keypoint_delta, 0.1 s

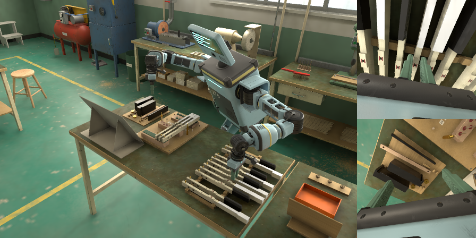R -173 809 1805, 0 100 0, 10 0 -99, 110. L 305 982 1101, 0 100 0, -64 0 -77, 17. Base. Camera 1032, 1 50 86, 100 -1 0

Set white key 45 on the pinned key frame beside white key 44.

R500500500500500500500500500 L500500500511500513489500486
